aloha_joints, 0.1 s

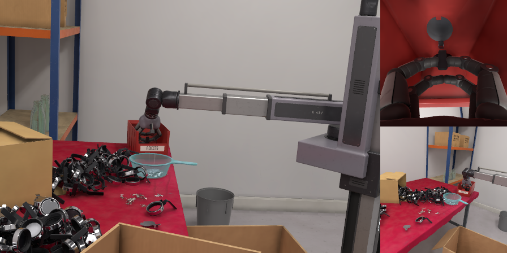R joints -37 166 168 -31 -80 -15, 805 420 58, 44 -30 -85, 57 82 0, 8, tips 18 -13 130, 18 11 131, -18 6 130, -18 -5 130. Torso joints 657. Camera -774 2070 606, 61 -76 -20, -77 -64 7
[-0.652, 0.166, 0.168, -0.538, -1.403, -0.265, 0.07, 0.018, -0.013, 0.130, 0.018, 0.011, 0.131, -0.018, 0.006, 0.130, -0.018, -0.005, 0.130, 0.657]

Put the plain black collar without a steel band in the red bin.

[-0.652, 0.166, 0.168, -0.538, -1.404, -0.265, 0.00, 0.018, -0.007, 0.127, 0.018, 0.000, 0.125, -0.018, -0.003, 0.125, -0.018, 0.003, 0.125, 0.656]
